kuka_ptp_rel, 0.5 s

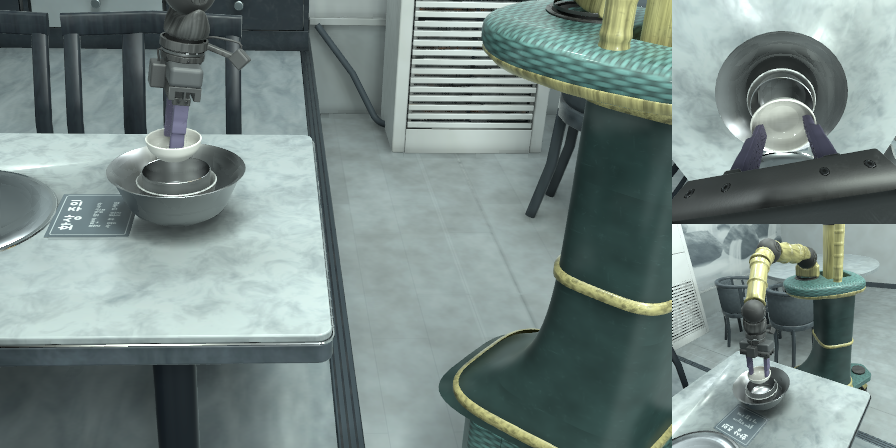R joints -48 71 24 57 -29 49 15, 419 584 132, 7 13 -99, -85 53 1, 51. Torso joints 696. Camera -615 1406 649, 58 -68 -45, -75 -66 3

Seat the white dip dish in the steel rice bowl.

PTP_REL {A1 0.20, A2 -0.22, A3 0.00, A4 0.31, A5 0.02, A6 -0.08, A7 -0.02}
GRIP(53.8)
